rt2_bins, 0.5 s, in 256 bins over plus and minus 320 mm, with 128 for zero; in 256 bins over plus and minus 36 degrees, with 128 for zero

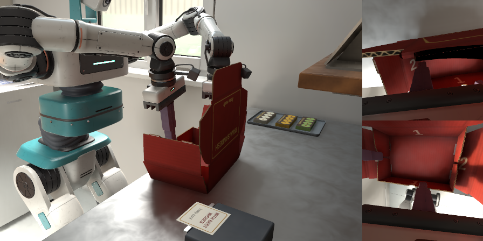R 454 -85 86, 1 21 -98, -3 -98 -21, 0. L 523 69 70, 1 -1 -100, 3 -100 1, 0. Base. Camera 878 -794 404, -46 83 -30, 87 49 3

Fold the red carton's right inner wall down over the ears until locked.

0 139 116 149 108 89 141 231 128 128 128 128 128 128 255 128 128 128
